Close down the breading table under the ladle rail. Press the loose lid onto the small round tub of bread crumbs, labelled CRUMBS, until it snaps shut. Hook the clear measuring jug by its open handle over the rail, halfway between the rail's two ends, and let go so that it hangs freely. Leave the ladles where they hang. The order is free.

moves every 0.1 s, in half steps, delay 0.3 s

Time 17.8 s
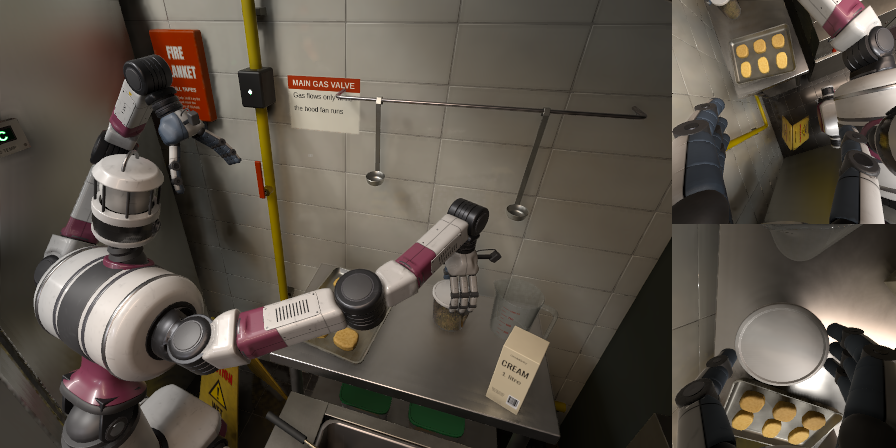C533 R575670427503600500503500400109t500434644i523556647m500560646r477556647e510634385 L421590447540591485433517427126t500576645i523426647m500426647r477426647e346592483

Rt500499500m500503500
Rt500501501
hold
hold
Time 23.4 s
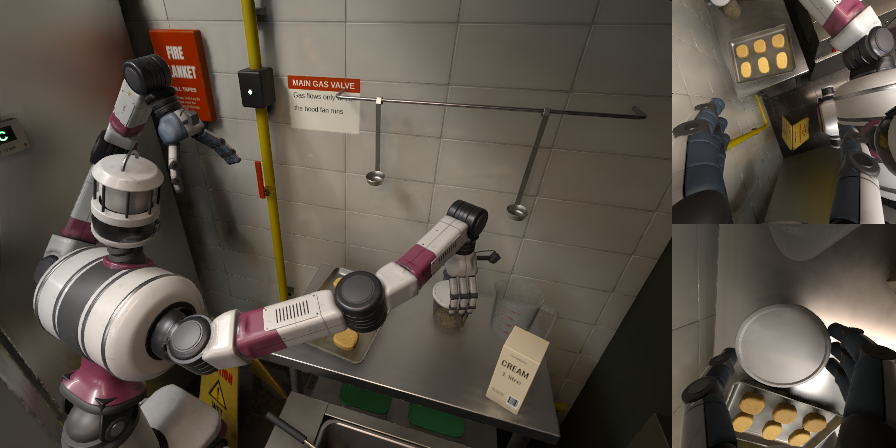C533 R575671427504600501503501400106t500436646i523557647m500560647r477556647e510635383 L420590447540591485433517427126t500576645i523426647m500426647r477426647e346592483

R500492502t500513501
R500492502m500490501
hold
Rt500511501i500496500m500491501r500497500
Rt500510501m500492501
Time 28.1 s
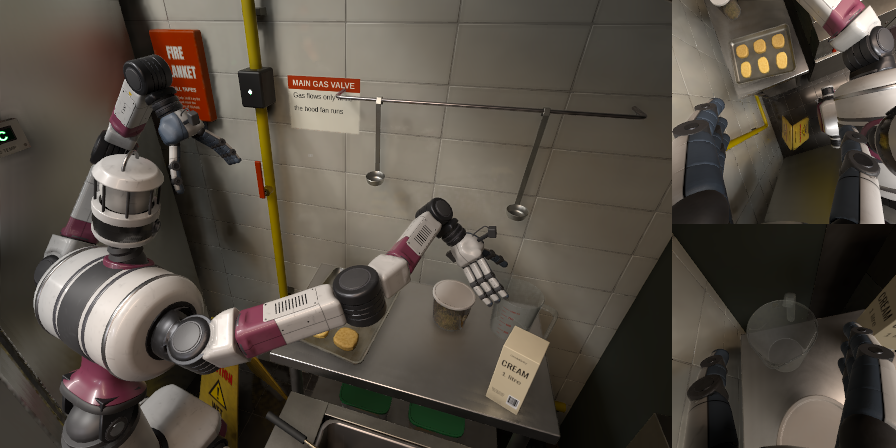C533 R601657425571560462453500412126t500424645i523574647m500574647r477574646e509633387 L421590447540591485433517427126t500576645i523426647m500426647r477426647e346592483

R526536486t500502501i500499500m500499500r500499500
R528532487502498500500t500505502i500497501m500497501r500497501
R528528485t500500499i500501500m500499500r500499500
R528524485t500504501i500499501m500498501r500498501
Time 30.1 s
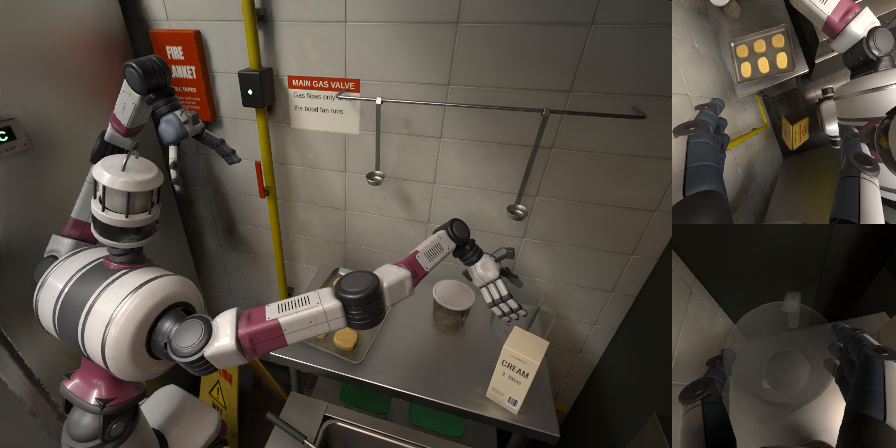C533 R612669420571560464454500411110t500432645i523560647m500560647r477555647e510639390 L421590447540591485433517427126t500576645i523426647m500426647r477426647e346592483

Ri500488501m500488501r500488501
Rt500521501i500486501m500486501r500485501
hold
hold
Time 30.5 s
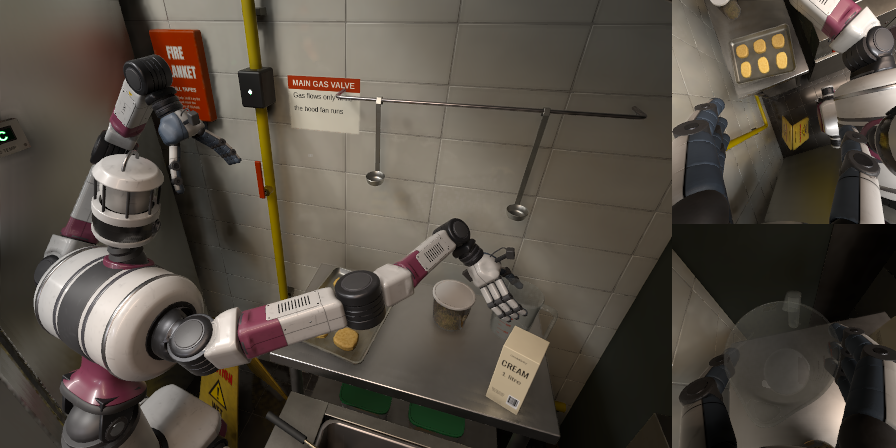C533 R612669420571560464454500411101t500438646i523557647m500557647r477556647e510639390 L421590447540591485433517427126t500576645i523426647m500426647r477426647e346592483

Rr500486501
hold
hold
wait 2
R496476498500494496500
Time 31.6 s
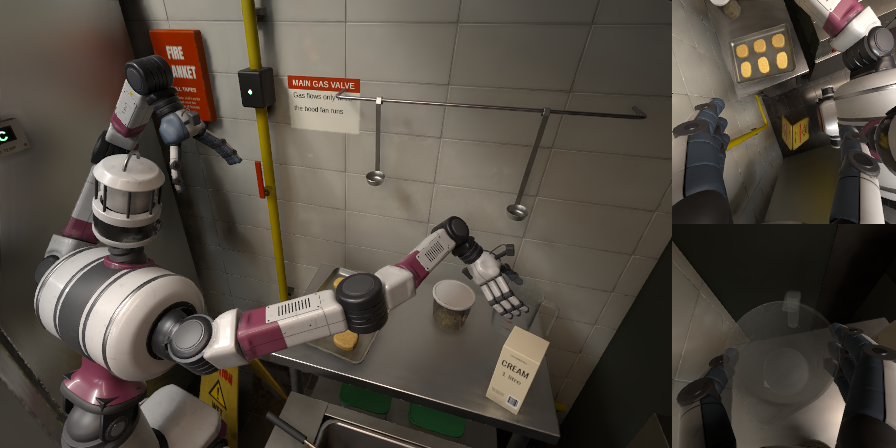C533 R611664420574559467458502409101t500438645i523557647m500557647r477555647e510637384 L421590447539591485433517427126t500576645i523426647m500426647r477426647e346592483

R478398494504472482500e497500438
R476404496504470482500e497516442
R472418497504470480500e499528446 Le502500500
R468430499504470480500e495530448
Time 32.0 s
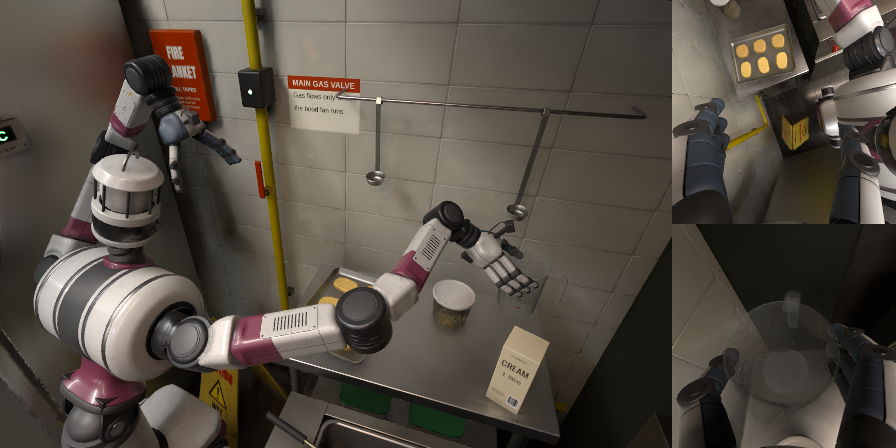C533 R608645419583552481473508404101t500438645i523557647m500557647r477555647e510634369 L421590447540591485433517427126t500576645i523426647m500426647r477426647e346592483

R464438497506470480500e493526446
R462448497506468480500e493528446
R464454503504468480500e491530450
R464456503504468480500
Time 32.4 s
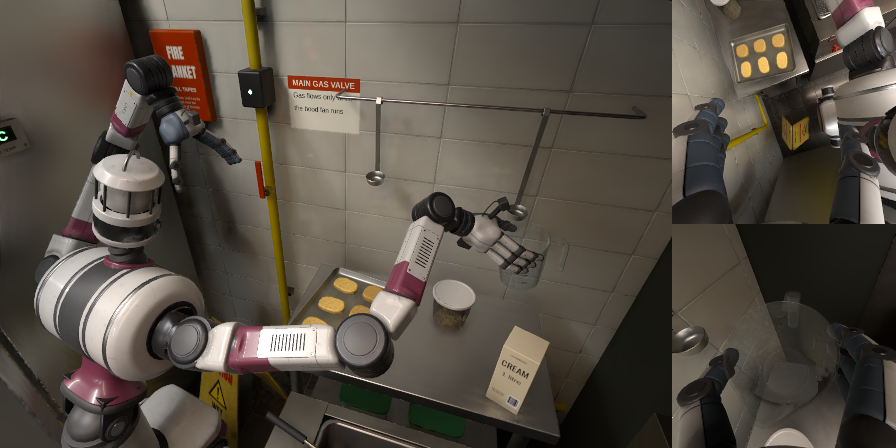C533 R602624419592539505500513401101t500438645i523557647m500557647r477555647e510638357 L421590447539591485433517427126t500576645i523426647m500426647r477426647e347592483

R462454501506468480500
R460456501506468482500
R462458503506468482500
R464458503504468480500
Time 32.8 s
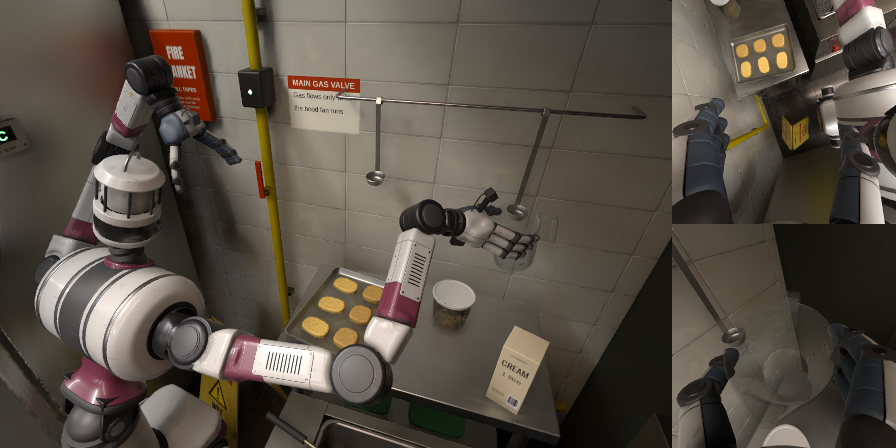C533 R594613419593525528525515404101t500438645i523557647m500557647r477555647e508644346 L421590447539591485433517427126t500576645i523426647m500426647r477426647e347592483

R464456501504468480500
R464454499506468480500e486512474
R462456501506468482500e488510476
R464458503506468482500e490508482
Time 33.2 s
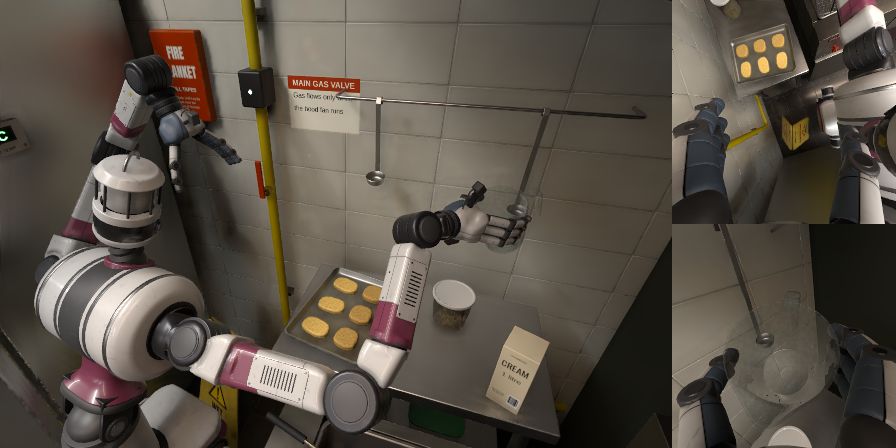C533 R586604420586511550548513414101t500438645i523557647m500557647r477555647e505649338 L421590447539591485433517427126t500576645i523426647m500426647r477426647e347592483

R466458503506468480500e492506488
R466456503504468480500e496502492
R466452503504468480500e500498498
R470452505506468480500e502494506
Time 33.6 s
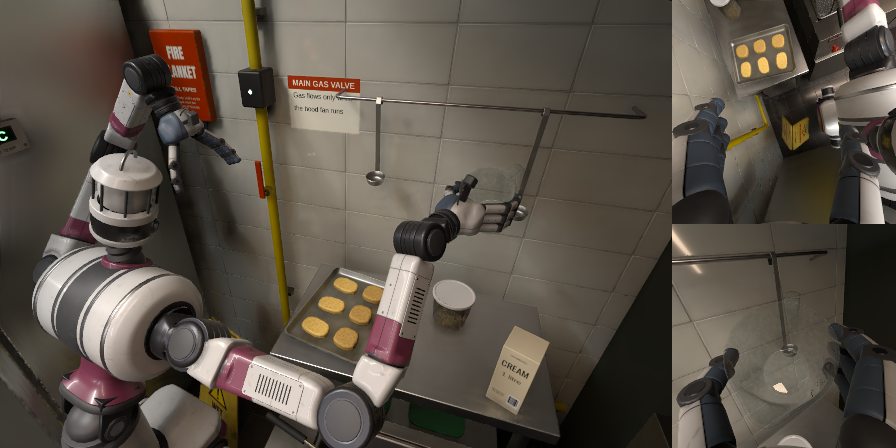C533 R577594421572497569569509428101t500438645i523557647m500557647r477555647e503651334 L420590446540591485433517427126t500576645i523426647m500426647r477426647e346592483

R474452512506468482500
R480448514506468482500
R486442516506468480500e515472534
R494438520506470480500e519466552 Le502502500
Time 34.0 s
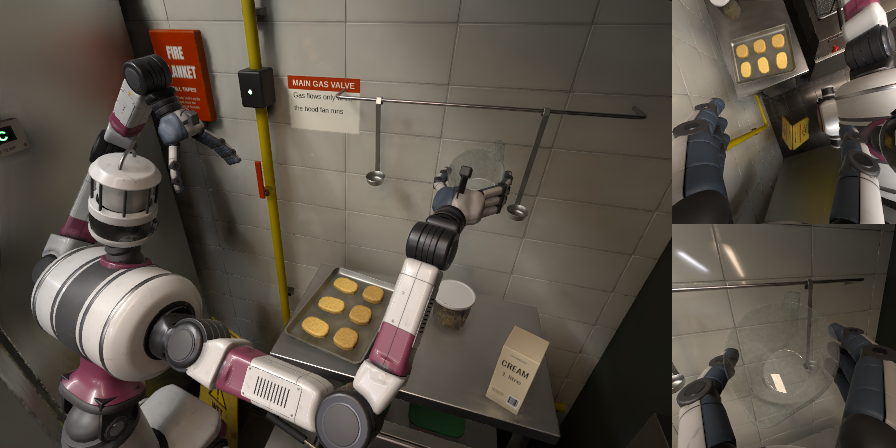C533 R570584422553485584585500447101t500438645i523556647m500557647r477555647e503651333 L420590447540591485433517427126t500576645i523426647m500426647r477426647e346591483

R504438526506470480500e521456566
R509442530504472482500e517450578
R506452518506482488500
R504474514504490492500
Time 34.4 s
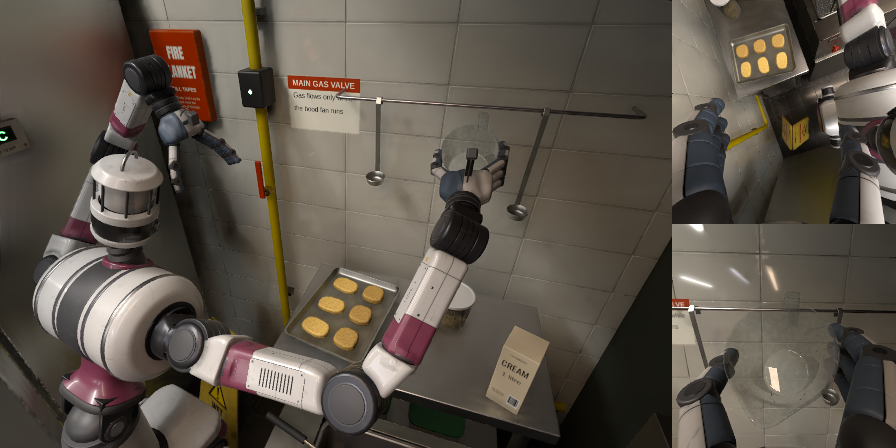C533 R567574425532477592593491465101t500438645i523556647m500557647r477555647e506645341 L420590446540591485433517427126t500576645i523426647m500426647r477426647e346592483

R504486506502494496500t500522502i500488501m500488501r500488501
R502492502
hold
hold
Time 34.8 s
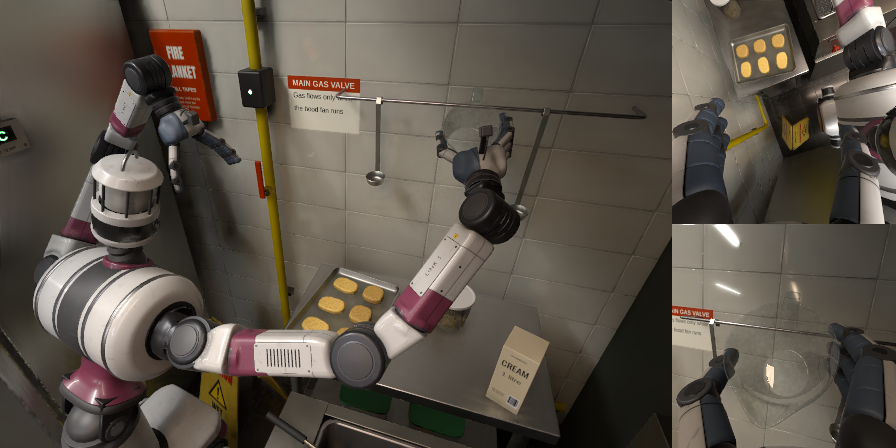C533 R567563430512472595596481482101t500438645i523556647m500557647r477555647e509636354 L421590447540591485433517427126t500576645i523426647m500426647r477426647e346592483

hold
R510490516504502500500
R519482534
R523490548504500500500
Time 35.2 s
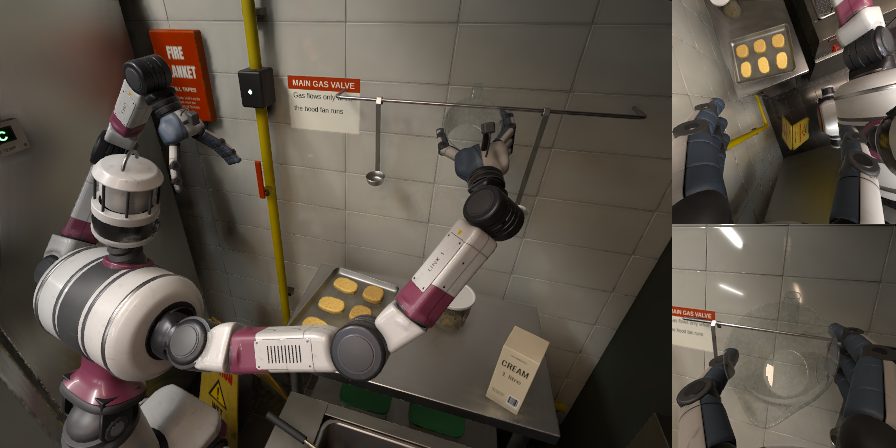C533 R568562431511472595597480483101t500438645i523556647m500557647r477555647e509634356 L421590447540591485433517427126t500576645i523426647m500426647r477426647e346592483

R525506552
R523520550
R517528546
R515534546
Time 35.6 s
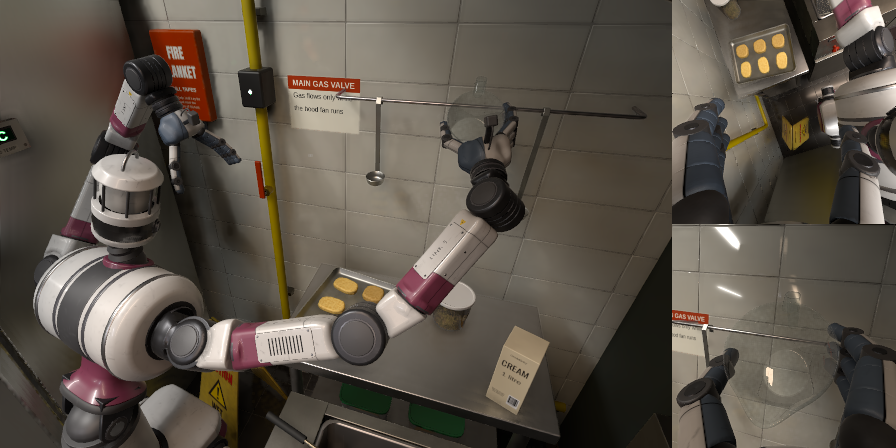C533 R571560437511470595597481482101t500438645i523557647m500557647r477555647e509631362 L421590447540591485433517427126t500576645i523426647m500426647r477426647e346592483

R515534544
R513532538500500502500
R509526532
R508522526
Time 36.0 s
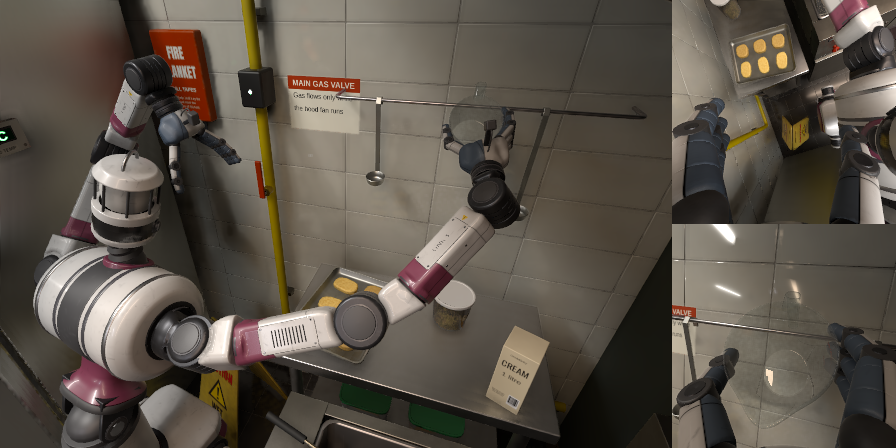C533 R575565447511469595597481482101t500438645i523556647m500557647r477555647e510631369 L421590447540591485433517427126t500576645i523426647m500426647r477426647e346592483

R506520522498500500500
R506518518
R506516516
R504510510
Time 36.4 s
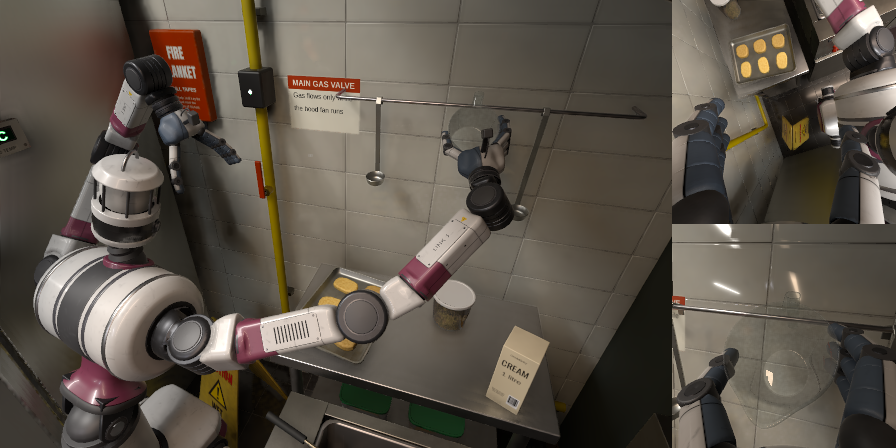C533 R578572455511470595597482482101t500438645i523557647m500557647r477555647e510633373 L421590447540591485433517427126t500576645i523426647m500426647r477426647e346592483

R500504506
hold
hold
hold
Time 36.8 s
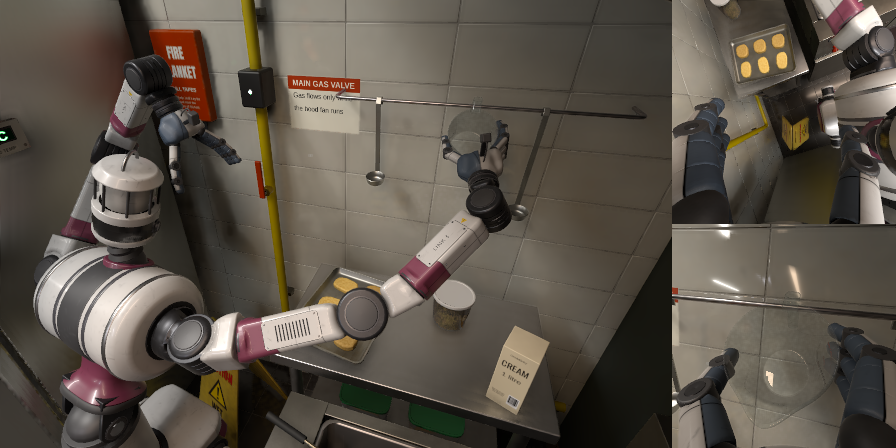C533 R579575458512471595597482483101t500438645i523557647m500557647r477555647e510634375 L421590447540591485433517427126t500576645i523426647m500426647r477426647e346592483

R498504500
R496510502500500500500t500517502i500491501m500491501r500491501
Rt500506501i500497500m500497500r500497500
R498502500500500500500t500499500i500501500m500501500r500501500
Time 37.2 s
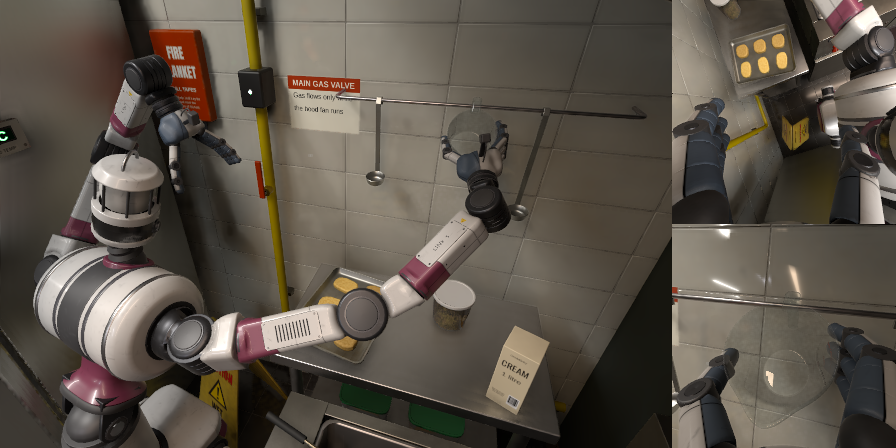C533 R579575458512471595597482483101t500438645i523557647m500557647r477555647e510634375 L421590447540591485433517427126t500576645i523426647m500426647r477426647e346592483

Rt500498500i500502500m500502500r500502500
Rt500497500i500503500m500503500r500503500
Rt500496500i500504500m500504500r500504500
Rt500492500i500509500m500509500r500513500
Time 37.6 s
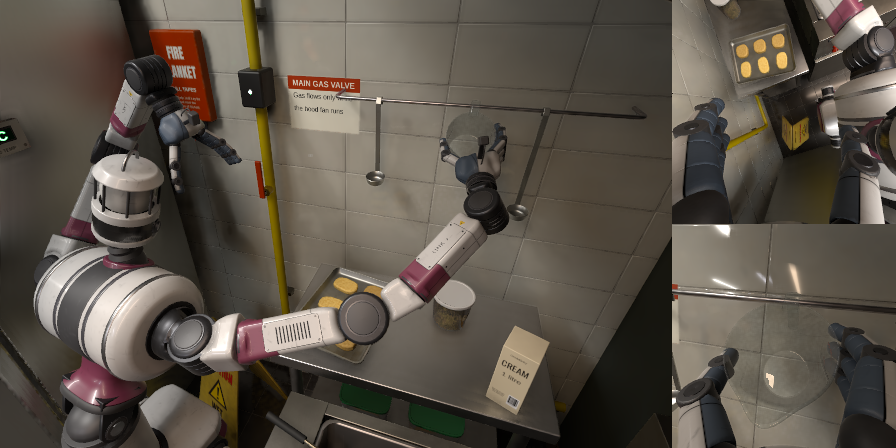C533 R578577459512471595597482483103t500437645i523557647m500557647r477555647e511636374 L421590447540591485433517427126t500576645i523426647m500426647r477426647e346592483

Rt500494500i500509500m500509500
Ri500508500m500508500r500509500
hold
Rr500501500
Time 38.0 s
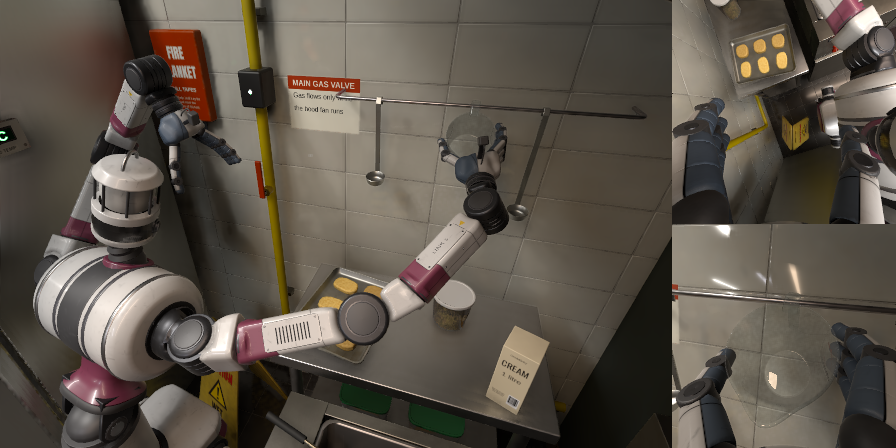C533 R578577458512471595597482483113t500432645i523562647m500562647r477561647e511636374 L421590447540591485433517427126t500576645i523426647m500426647r477426647e346592483

hold
R500500496
R498506482
R497510464
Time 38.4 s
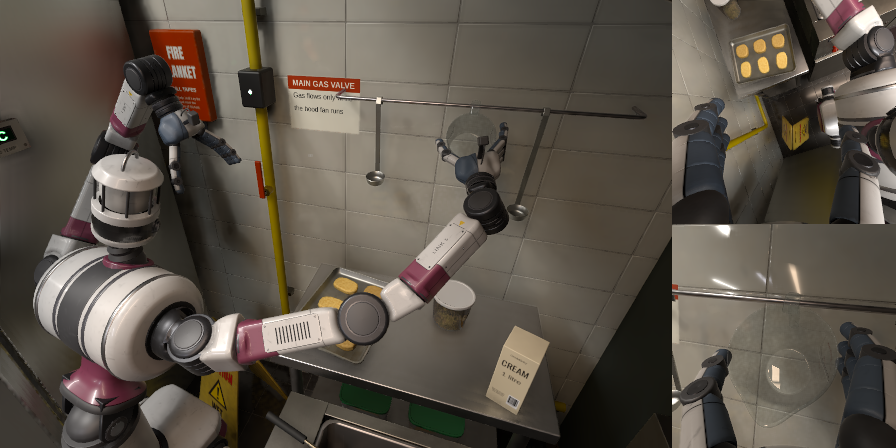C533 R578577458512471595597482483125t500428645i523571647m500571647r477570647e511636374 L421590447540591485433517427126t500576645i523426647m500426647r477426647e346592483

R495514452
R493514448t500497501i500503500m500503500r500504500
R491516446
R491518442t500498500i500503500m500503500
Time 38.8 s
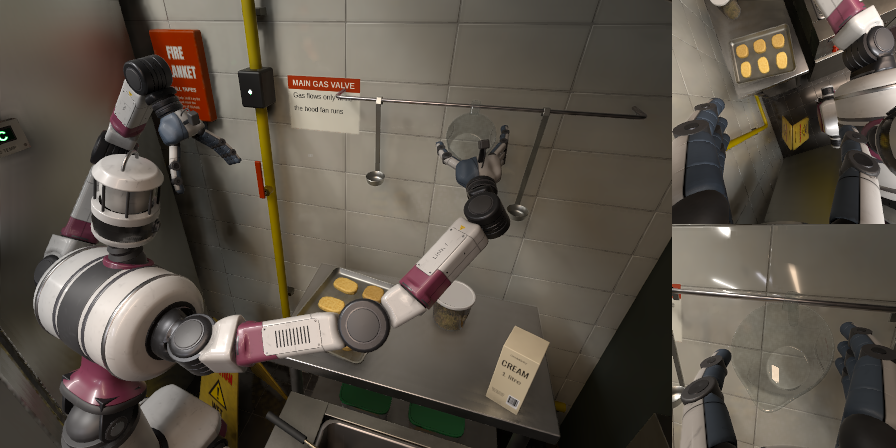C533 R578578455512471595597482482125t500427644i523571647m500571647r477570647e511638369 L421590447540591485433517427126t500576645i523426647m500426647r477426647e346592483

R491520432
R491522428
R493518442
R495512462
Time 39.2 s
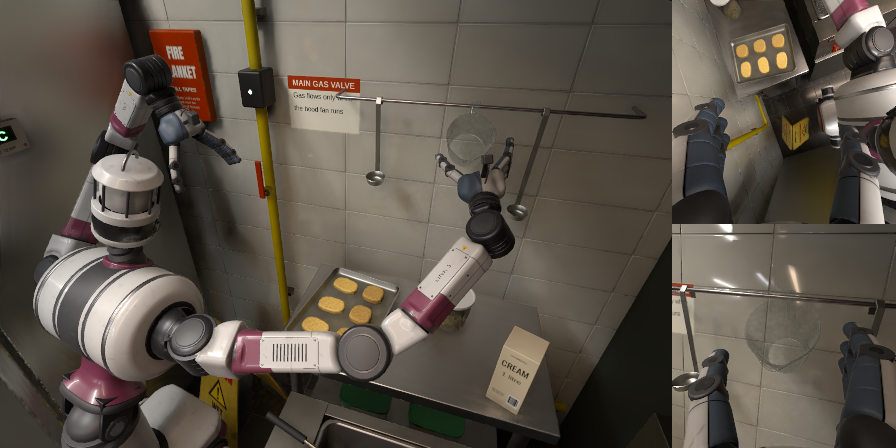C533 R576582443512471595597482482126t500424645i523574647m500574647r477575647e511643358 L421590447540591485433517427126t500576645i523426647m500426647r477426647e346592483

R498504482
hold
R500500500
hold
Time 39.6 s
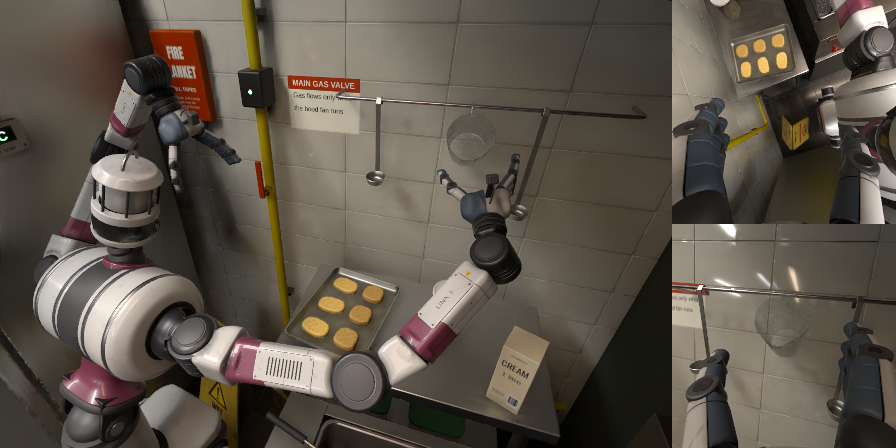C533 R575585431512471595597482482126t500425645i523574647m500574647r477575647e508647347 L421590447540591485433517427126t500576645i523426647m500426647r477426647e346592483

R500500500
hold
hold
hold
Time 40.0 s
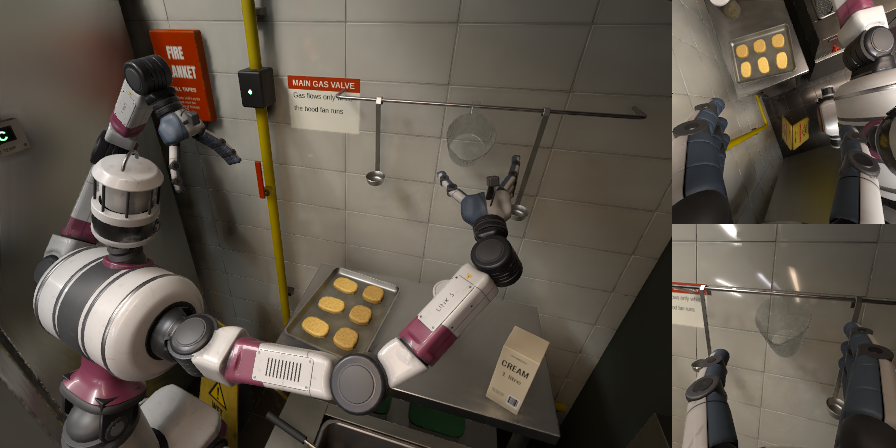C533 R575586430512471595597482483126t500425645i523574647m500574647r477575647e508647346 L421590447540591485433517427126t500576645i523426647m500426647r477426647e346592483

hold
hold
hold
hold
hold
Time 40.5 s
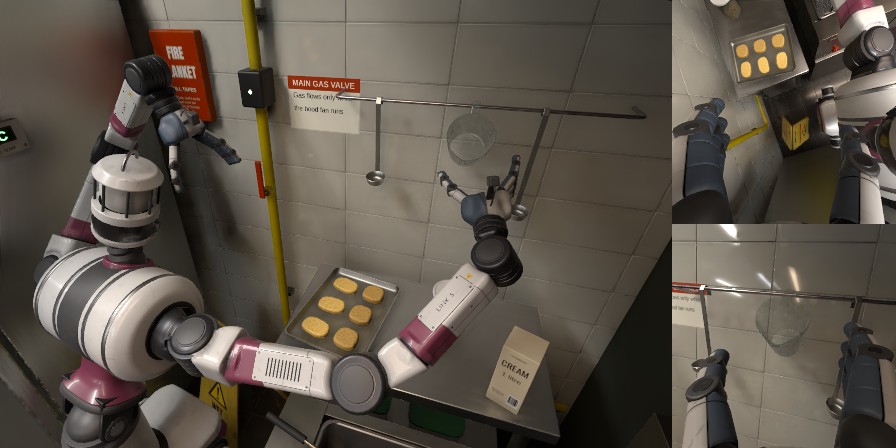C533 R575586430512471595597482483126t500425645i523574647m500574647r477575647e508647347 L421590447540591485433517427126t500576645i523426647m500426647r477426647e346592483

hold
hold
hold
hold
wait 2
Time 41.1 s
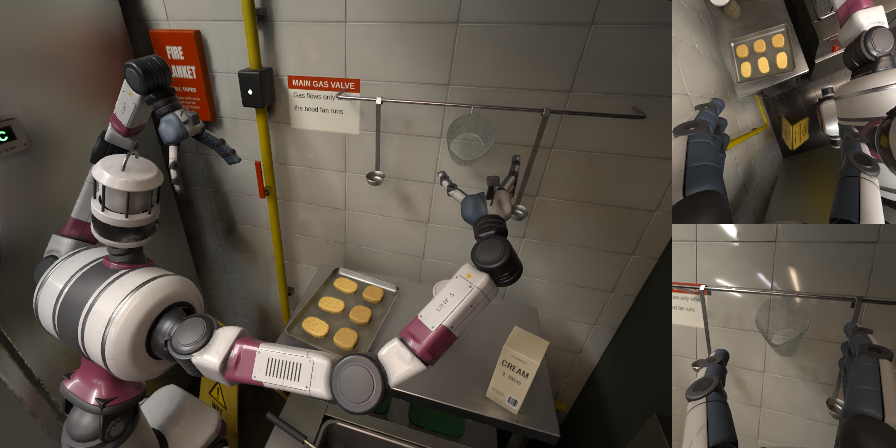C533 R575586430512471595597482483126t500425645i523574647m500574647r477575647e508647347 L421590447540591485433517427126t500576645i523426647m500426647r477426647e346592483

done
